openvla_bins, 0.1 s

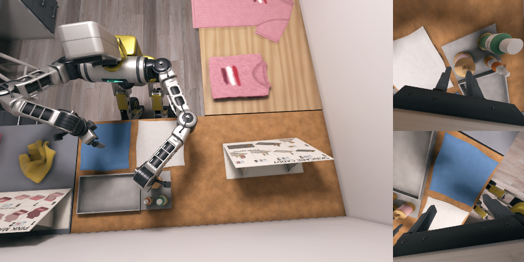R -455 22 919, -2 25 97, -64 -75 19, 110. L -200 225 969, -1 25 97, -52 82 -22, 35. Base. Camera 1123, 1 -25 -97

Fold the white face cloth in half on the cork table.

140 130 135 128 133 143 234 138 112 132 128 125 118 80 128 128 128
